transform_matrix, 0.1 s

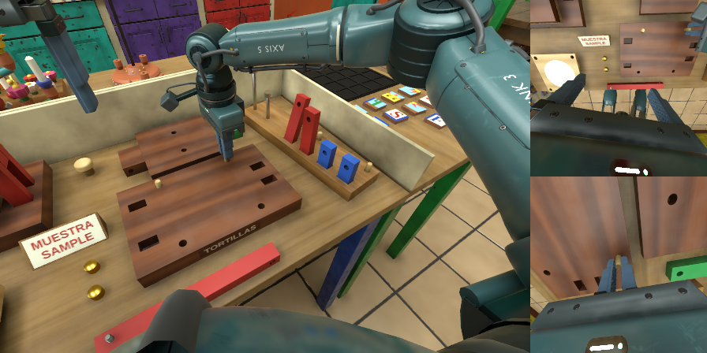R 536 -59 65, 1 -1 -100, 97 26 0, 10. L 389 149 285, 0 0 -100, 0 -100 0, 110. Base. Head -16 46. Camera 107 -23 414, 67 -20 -71, -28 -96 0
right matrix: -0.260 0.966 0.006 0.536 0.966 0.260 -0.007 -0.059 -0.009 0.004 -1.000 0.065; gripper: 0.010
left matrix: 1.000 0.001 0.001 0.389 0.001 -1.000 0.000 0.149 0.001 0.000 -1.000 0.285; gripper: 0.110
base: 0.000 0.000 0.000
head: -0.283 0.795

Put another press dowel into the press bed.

right gripper: 0.024
left matrix: 1.000 0.001 0.001 0.389 0.001 -1.000 0.000 0.149 0.001 0.000 -1.000 0.286
